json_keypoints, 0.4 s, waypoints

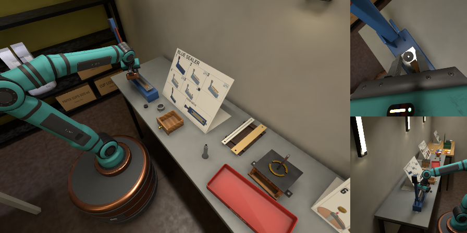R 504 70 97, 33 37 -87, 74 -68 -1, 36. Base. Camera -87 -796 710, 50 46 -74, 60 -80 -9
{"arm": {"points": [465.2, 26.6, 202.0, 483.8, 89.4, 97.6, 525.1, 51.4, 97.2]}, "base": [0.0, 0.0, 0.000]}

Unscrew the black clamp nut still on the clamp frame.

{"arm": {"points": [447.3, 51.2, 202.8, 493.2, 98.4, 98.6, 513.2, 45.9, 98.8]}, "base": [-0.1, 0.1, 0.000]}
